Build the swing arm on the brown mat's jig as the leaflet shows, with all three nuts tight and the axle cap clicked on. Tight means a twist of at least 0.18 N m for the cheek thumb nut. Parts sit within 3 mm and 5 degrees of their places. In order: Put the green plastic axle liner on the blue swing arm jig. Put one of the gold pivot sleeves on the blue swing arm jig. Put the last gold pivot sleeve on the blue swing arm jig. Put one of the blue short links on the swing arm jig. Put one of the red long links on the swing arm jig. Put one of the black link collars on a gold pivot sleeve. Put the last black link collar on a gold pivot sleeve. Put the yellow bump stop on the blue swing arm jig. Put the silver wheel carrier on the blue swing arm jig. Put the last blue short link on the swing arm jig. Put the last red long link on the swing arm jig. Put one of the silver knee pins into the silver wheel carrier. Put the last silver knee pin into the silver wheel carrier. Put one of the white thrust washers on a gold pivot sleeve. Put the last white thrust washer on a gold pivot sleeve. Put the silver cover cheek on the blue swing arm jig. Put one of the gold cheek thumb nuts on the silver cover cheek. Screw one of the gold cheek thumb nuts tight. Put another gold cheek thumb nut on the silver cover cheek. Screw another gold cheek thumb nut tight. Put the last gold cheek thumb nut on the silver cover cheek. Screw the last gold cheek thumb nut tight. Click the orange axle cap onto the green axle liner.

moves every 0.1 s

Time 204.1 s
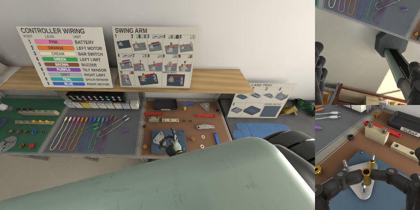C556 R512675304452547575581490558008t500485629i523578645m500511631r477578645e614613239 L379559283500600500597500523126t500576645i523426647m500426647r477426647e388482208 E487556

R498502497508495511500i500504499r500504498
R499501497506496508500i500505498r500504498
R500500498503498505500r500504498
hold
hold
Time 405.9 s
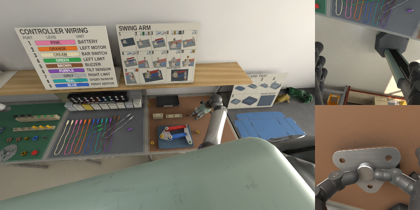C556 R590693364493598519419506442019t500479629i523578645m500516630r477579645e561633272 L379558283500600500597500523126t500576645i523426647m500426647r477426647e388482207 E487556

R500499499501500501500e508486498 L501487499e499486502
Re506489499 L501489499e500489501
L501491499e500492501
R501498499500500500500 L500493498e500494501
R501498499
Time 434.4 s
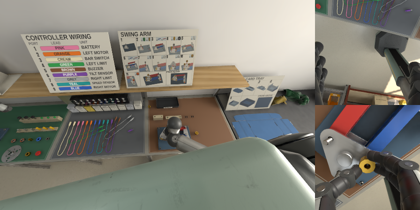C556 R523686309500600501582500443016t500483644i523508645m500516646r477577645e585631257 L379559283500600500597500523126t500576645i523426647m500426647r477426647e389482208 E487556

Rt500505499i500497499m500496499
R501498499500496500500t500500499i500499500m500500499r500502500
R503498498500476501500t500500499i500500499m500500499
R504497498500455501500t500500499i500500499m500500499
R505497498501446500500t500500499i500500499m500501500
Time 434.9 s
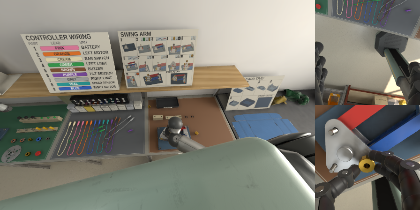C556 R524686308500600500597500475020t500480644i523511646m500518646r477579645e585631253 L379559283500600500597500523126t500576645i523426647m500426647r477426647e388482208 E487556

R505499499501444500500t500499499i500501499m500503500
R505500500500444500500t500498499i500503499m500504500
R504500501500444500500t500498500i500503500m500502500
R504500502500443500500t500498500m500500501
R504499502501444500500i500502500m500499500r500504498
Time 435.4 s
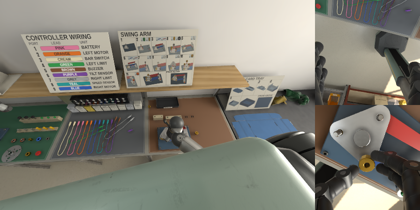C556 R526685309500600500569499573026t500478644i523514645m500521646r477578645e582632244 L379559283500600500597500523126t500576645i523426647m500426647r477426647e388482208 E487556

R503499502501444501500t500500501i500506501m500500501r500512493
R502500503500444500500t500500501i500507501m500501500r500517490
R501500503500443500500r500516489
R500500503500444500500r500510492
R499499503500444500500r500507494
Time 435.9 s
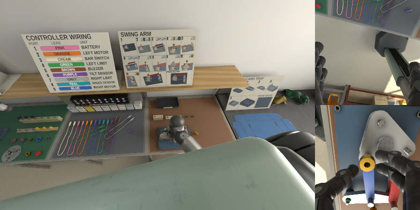C556 R526686311500600500469500595027t500477645i523521646m500522646r477595635e576633236 L379559283500600500597500523126t500576645i523426647m500426647r477426647e388482208 E487556

R499499503501444500500r500509493
R499500502500444501500r500508493
R498500501500445500500r500503497
R497500500500444500500r500501499
R497499500500444500500e490500497
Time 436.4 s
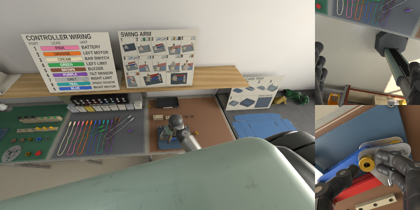C556 R524686312500600500402500520027t500477645i523521646m500522646r477602629e568633233 L379559283500600500597500523126t500576645i523426647m500426647r477426647e388482208 E487556

R497499500500444500500
R498499499501444500500
R498500497501443500500t500499500
R498500497500444500500
R499499496500444500500
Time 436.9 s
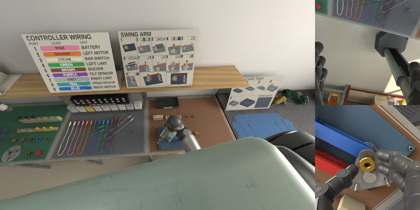C556 R523686312500600501436501423027t500477645i523521646m500522646r477603629e562633230 L379559283500600500597500523126t500576645i523426647m500426647r477426647e388482208 E487556

R499499496500444500500
R500501496500444500500
R501502496500449500500
R501501497500468500500
R501500498
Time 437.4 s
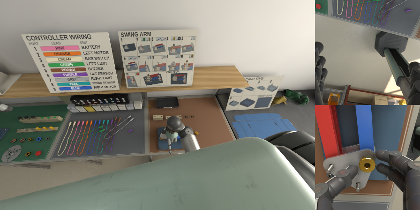C556 R522686310500600501522501402027t500476645i523521646m500522646r477603629e555633228 L379559283500600500597500523126t500576645i523426647m500426647r477426647e389482208 E487556

hold
hold
Rt500501500i500499500m500499500
Rt500505500i500496500m500496500
hold
R501499500500501500500i500496500m500496500
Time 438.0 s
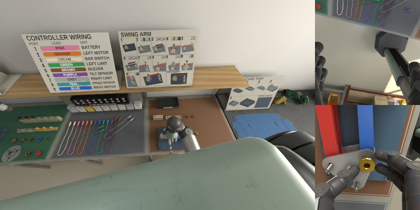C556 R522686310500600501523501403022t500479645i523518646m500519646r477603629e555633228 L379559283500600500597500523126t500576645i523426647m500426647r477426647e388482208 E487556

Rt500505500i500496500m500496500
Rt500499500i500496500m500501500
R501500499500501500500t500499500i500496500m500501500
R501500499500505500500i500496501
R501499501500524501500i500496500
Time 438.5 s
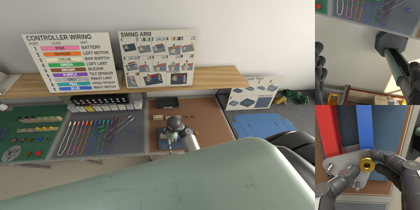C556 R522686310500600501519501402022t500480645i523513647m500519647r477603629e555633228 L379559283500600500597500523126t500576645i523426647m500426647r477426647e388482208 E487556

R501499503500545501500i500495500m500499500
R502500503500555500500t500506498i500496498m500495498r500499501
R502500503500556500500t500516494i500490495m500487496r500495504
R502499503500556500500t500525488i500484491m500480492r500494505
R503499503500556500500t500525487i500483491m500479491r500494505e517501506
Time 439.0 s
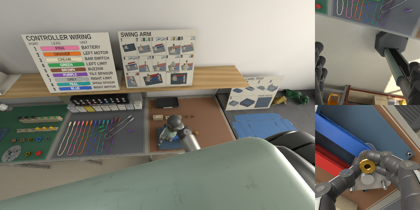C556 R523686312500600500430500428017t500482644i523508645m500517646r477599632e561633230 L379559283500600500597500523126t500576645i523426647m500426647r477426647e388482208 E487556

R503499502500556500500t500525488m500479491r500494505
R503498502501557500500i500484493m500478491r500494505
R504498501501557500500i500485493r500493505
R504498501501556501500r500493504
R504498500500556501500
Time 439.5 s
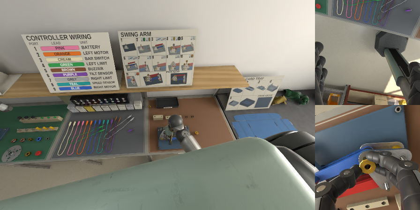C556 R525686312500600501404500526016t500483644i523507645m500517646r477589640e569633233 L379559283500600500597500523126t500576645i523426647m500426647r477426647e388482208 E487556

R504498500500556500500r500495503
R504498499500556500500r500493504
R504498498500557500500
R504499498500557500500
R503499497500556500500
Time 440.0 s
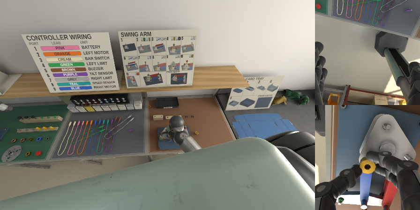C556 R526687311500600501477499597016t500483644i523507645m500517646r477581644e576633237 L379559283500600500597500523126t500576645i523426647m500426647r477426647e389482208 E487556

R502498497500556500500
R502498497500556500500
R501499497500557500500
R501499497500557500500e511499519
R500498497500556500500
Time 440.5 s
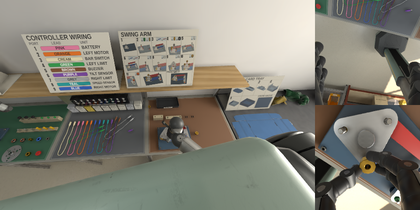C556 R525686309500600501573499568016t500483644i523507645m500517646r477581644e582632244 L379559283500600500597500523126t500576645i523426647m500426647r477426647e389482208 E487556

R499498498499556500500
R499499498499557501500
R499499498500557501500
R498498499500556500500i500487494r500499500
R498499500499552500500
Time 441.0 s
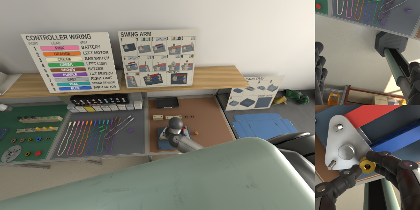C556 R524686309500600501595501468016t500483644i523507645m500517646r477580644e585631253 L379559283500600500597500523126t500576645i523426647m500426647r477426647e389482207 E487556

R500499499500532500500
R501498498500512500500r500498501
hold
R501499498
Rt500519491i500490495m500483493
Rt500507498i500497499m500494499r500501500
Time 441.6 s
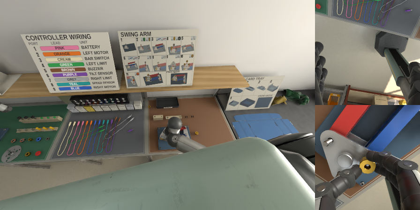C556 R523686309500600501581501442017t500483644i523507645m500517646r477578645e585631256 L379559283500600500597500523126t500576645i523426647m500426647r477426647e388482207 E487556

R501498498500495500500t500499500i500501500m500501500
R503498498500475500500e498501487
R504498497500454500500t500500499
R504498497500445500500t500500499i500500499m500501499
R505498499500443500500t500499499i500502499m500503500
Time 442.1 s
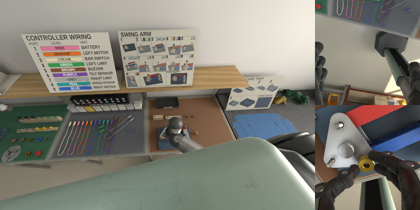C556 R524686309500600500600500494021t500479645i523511646m500518646r477579645e584632250 L379559283500600500597500523126t500576645i523426647m500426647r477426647e388482208 E487556

R505499500500442501500t500497499i500503499m500504500
R504499501501443501500m500502500
R504500502501443500500
R503500502501444500500t500501500m500499500
R503500503500444500500i500501500r500504498
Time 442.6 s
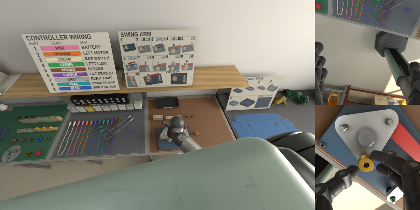C556 R526686310500600501552500585027t500477644i523514645m500521646r477579645e580632240 L379559283500600500597500523126t500576645i523426647m500426647r477426647e388482208 E487556

R502499503500444500500t500501501i500505501m500500501r500511494
R502499503500443500500t500500501i500506501r500515491
R501500503501443501500t500499501i500506501r500514490
R499500503501444501500i500504501r500512491
R499499502500444500500r500509493
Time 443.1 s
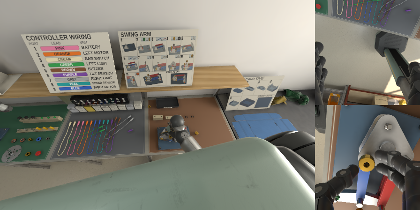C556 R526686312499600501450499587026t500477645i523520646m500521647r477596635e572633234 L379559283500600500597500523126t500576645i523426647m500426647r477426647e388482208 E487556

R498499502500444500500r500506495
R498500502501443500500i500501500
R497500501501444500500r500501499
R497499500500444500500r500503497e491501499
R497499499500444500500
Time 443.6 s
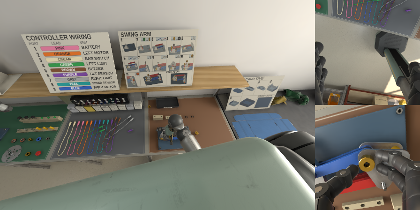C556 R524686313500600501400500499027t500477645i523521647m500521647r477600632e566633232 L379559283500600500597500523126t500576645i523426647m500426647r477426647e388482208 E487556

R497500498500444500500
R498500497500444500500
R498499497500444500500r500504496
R499499496501444500500
R499500496501444501500
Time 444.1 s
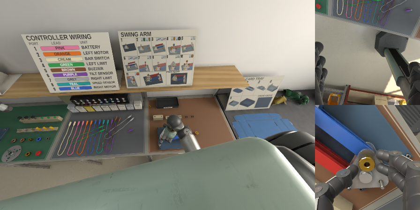C556 R522686311500600501453501412027t500477645i523521647m500521647r477600631e559633229 L379559283500600500597500523126t500576645i523426647m500426647r477426647e389482208 E487556

R500501496500443500500
R501501496500448500500
R501500497500468500500
R501500498500489500500
hold
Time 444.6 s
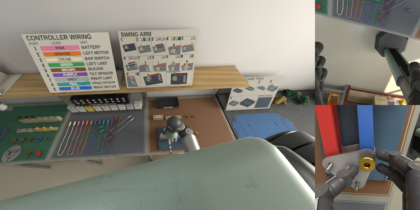C556 R522686310500600501523501403027t500477645i523521647m500521647r477600631e554633228 L379559283500600500597500523126t500576645i523426647m500426647r477426647e389482208 E487556

hold
Rt500501500i500498500m500497500r500503498
Rt500505500i500495500m500494500
R501500499500501500500
Rt500505500i500495500m500494500
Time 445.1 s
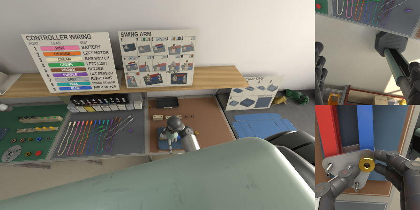C556 R522686310500600501522501402019t500480645i523517647m500517647r477602629e554633228 L379559283500600500597500523126t500576645i523426647m500426647r477426647e389482208 E487556

R501500500500501500500t500499500i500495500m500499499
Rt500499500i500495500
Ri500495500
R501499500500505500500i500495500
R501499501500524500500t500510497i500493497m500492498r500498502
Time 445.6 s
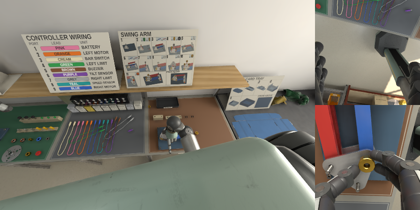C556 R522686310500600500514500401020t500479645i523512647m500518647r477603629e554633228 L379559283500600500597500523126t500576645i523426647m500426647r477426647e388482208 E487556

R501499503500545500500t500520492i500486493m500484494r500494505
R502500504501555500500t500527487i500481490m500478491
R503499503501556501500r500494505
R503499503500556501500m500477490r500494505
R504499502500556500500r500493505
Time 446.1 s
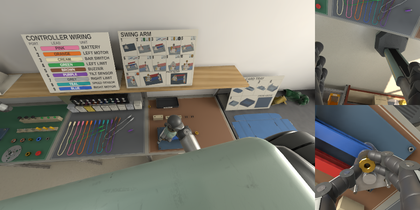C556 R523687312500600500423500437015t500483644i523510646m500516646r477595636e561633230 L379559283500600500597500523126t500576645i523426647m500426647r477426647e388482208 E487556

R504499501500555500500r500493505e518500506
R505499501500556500500
R505499500500557500500r500494504
R505499499500556500500
R505499499500556500500
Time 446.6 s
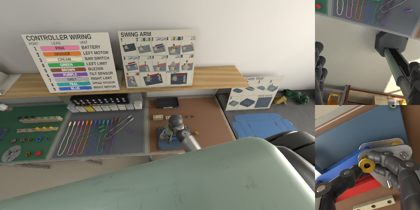C556 R525687312500600501407500537015t500483644i523510646m500516646r477586642e569633233 L379559283500600500597500523126t500576645i523426647m500426647r477426647e388482208 E487556

R505499498500556500500
R504499497500556500500
R504499497500556500500
R503499496500557500500
R502499496500556500500
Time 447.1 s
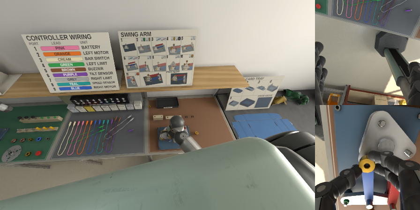C556 R526687311500600501487499599015t500483644i523510646m500516646r477585643e576633236 L379559283500600500597500523126t500576645i523426647m500426647r477426647e388482208 E487556

R501499496500555500500
R500499496500556500500
R500499496500557501500
R499499497500556501500
R498499497499556500500
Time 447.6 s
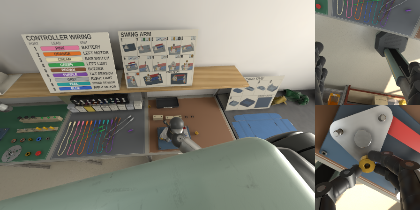C556 R525687309500600501580499559015t500483644i523510646m500516646r477585643e581632242 L379559283500600500597500523126t500576645i523426647m500426647r477426647e388482208 E487556

R498499498499556500500
R498499499500556500500e506499522
R498499500500556500500
R498499500500556501500i500484493r500501499
R498499501500552501500
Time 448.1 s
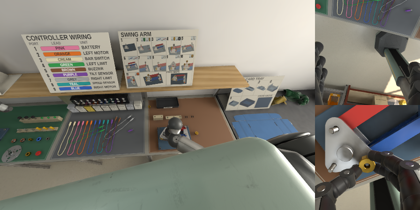C556 R524687309500600501591501460015t500483644i523510646m500516646r477585642e584632253 L379559283500600500597500523126t500576645i523426647m500426647r477426647e388482208 E487556

R499499501500533500500
R501499500500512500500r500498501
hold
hold
Rt500513495i500492497m500488496
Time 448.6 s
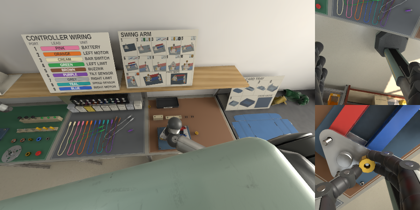C556 R523687309500600501581501442015t500483644i523510646m500516646r477584643e585631255 L379559283500600500597500523126t500576645i523426647m500426647r477426647e388482208 E487556

R502499499500495500500t500499500i500499500m500499500r500501499
R503498499500475500500i500501500m500501500
R504497498500454500500r500502499
R505498498500445500500t500501499i500500499e498502484
R505499499500444501500t500500499i500501499m500501499e496502483
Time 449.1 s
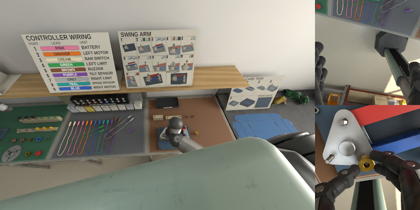C556 R524686309500600500600500505021t500479645i523512646m500518647r477585642e584631251 L379559283500600500597500523126t500576645i523426647m500426647r477426647e388482208 E487556

R505500500500443501500t500497500i500504500m500504500e494502482
R505500501501443500500t500497500i500504500e493501482
R504499502501444500500t500497499
R503499502501444500500t500499500i500501500m500501500
R502500502500444500500i500504500r500508495
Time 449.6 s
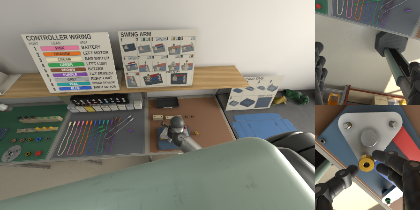C556 R526686310500600501543499590027t500476644i523516646m500521646r477586642e581632242 L379559283500600500597500523126t500576645i523426647m500426647r477426647e388482208 E487556

R502500503500443500500i500505500r500511492
R502500503501444500500i500505500r500513490
R501499503501444501500r500510492
R500499503500444500500
R498500503500443500500r500504497
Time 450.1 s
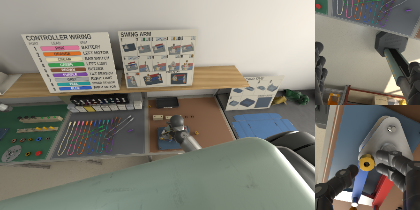C556 R526686312500600501442499581027t500477644i523521646m500521646r477601631e574633235 L379559283500600500597500523126t500576645i523426647m500426647r477426647e388482208 E487556

R498500502500443500500
R498500501500444500500r500501499
R498499500501445500500
R497499500501444501500
R497499500500444500500r500502498
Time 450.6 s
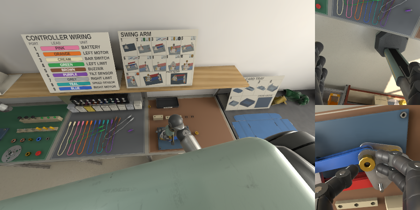C556 R524686313499600501401500488027t500477644i523521646m500521646r477600631e566633231 L379559283500600500597500523126t500576645i523426647m500426647r477426647e388482208 E487556

R497500498500444500500
R498500498500444500500e490500497
R498500497500443500500
R499499496501444500500
R499499495501445500500
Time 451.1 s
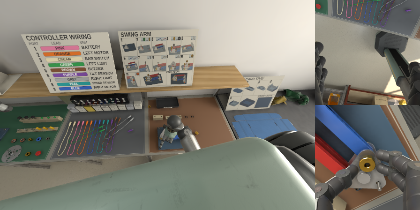C556 R522686311500600501462501407027t500477644i523521646m500521646r477600631e560633229 L379559283500600500597500523126t500576645i523426647m500426647r477426647e388482208 E487556

R500500495500444500500r500503497
R501501496500447500500
R501501497500467500500
hold
R501500500500499500500
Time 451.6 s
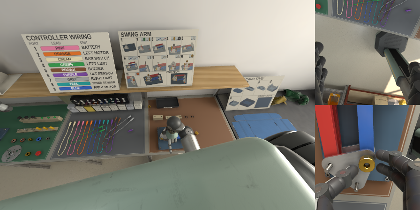C556 R522687310500600501523501403027t500477644i523521646m500521646r477600631e555633228 L379559283500600500597500523126t500576645i523426647m500426647r477426647e389482208 E487556

hold
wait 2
Rt500502500i500498500m500497500r500502498
Rt500504500i500496500m500495500
R502500499500501500500
Rt500504500i500496500m500495500r500503497
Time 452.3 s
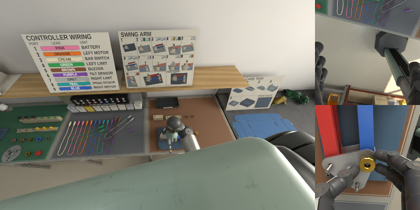C556 R522687310500600501522501402021t500479644i523518646m500518647r477599632e555633228 L379559283500600500597500523126t500576645i523426647m500426647r477426647e389482208 E487556

R501499499t500504500i500496500m500501500
R501499499500501500500t500499501i500496501m500501500
Ri500496500
R501500500500505500500i500495500
R501500501500524501500t500499500i500495500
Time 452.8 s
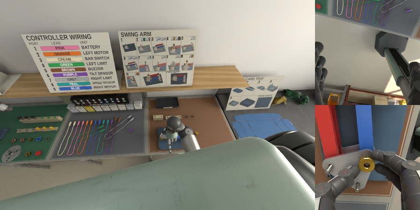C556 R522687310500600501518501402021t500480645i523513647m500519647r477599632e555633228 L379559283500600500597500523126t500576645i523426647m500426647r477426647e389482208 E487556

R501500503500545501500t500505499i500498499m500497499
R502500503500554500500t500514495i500492497m500490497r500501499
R502500503500556500500t500521491i500486493m500484494r500498502
R503499503500556500500t500522489i500484492m500482492r500495504
R504499502500556500500t500522490i500484493m500481493r500494504
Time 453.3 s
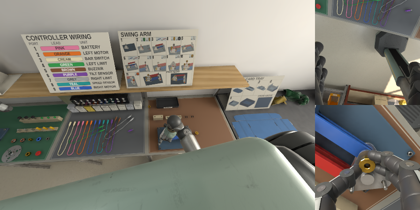C556 R523687312500600501429500429016t500483644i523510646m500517646r477596635e562633230 L379559283500600500597500523126t500576645i523426647m500426647r477426647e388482208 E487556

R504499501500555500500r500494504
R505499501500556501500r500494504
R505499500500557500500r500493504
R505499499500556500500e517500508
R505499498500555500500r500495503e517500508
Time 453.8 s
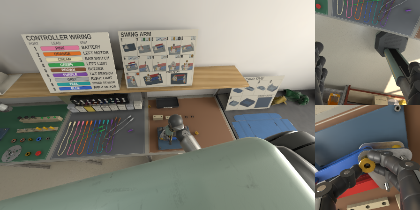C556 R525687312500600500404500527015t500483644i523510646m500516646r477586641e569633233 L379559283500600500597500523126t500576645i523426647m500426647r477426647e388482208 E487556

R504499498500556500500r500494503e514499507
R504499497500556500500
R504499496500556500500
R503499496500555500500r500497501
R502499496500556500500
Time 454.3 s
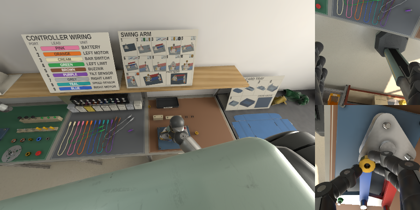C556 R526687311500600501476499597015t500483644i523510646m500516646r477580644e576633236 L379559283500600500597500523126t500576645i523426647m500426647r477426647e388482208 E487556

R501499496500557500500
R501499496499557500500
R500499496499556501500
R499499497500556500500
R498499497500556500500
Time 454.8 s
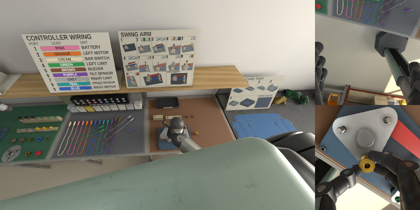C556 R526687309500600501574499567015t500483644i523509646m500516646r477578645e582632243 L379559283500600500597500523126t500576645i523426647m500426647r477426647e388482208 E487556

R498499498500556500500
R498499498499557501500
R498499499499556501500
R498499500499557500500e504499524
R498499501500553500500t500519491i500487494m500484493r500499500
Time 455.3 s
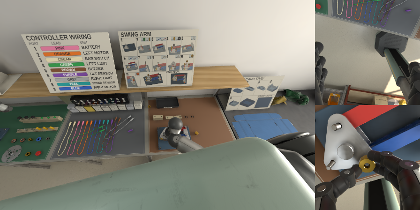C556 R524687309500600501595500468015t500483644i523509646m500516646r477578645e584632253 L379559283500600500597500523126t500576645i523426647m500426647r477426647e389482208 E487556

R500499500500532500500t500521491m500483493e501499508
R501499500500512500500t500521490i500486493m500482492
hold
hold
Rt500517493i500489495m500486495
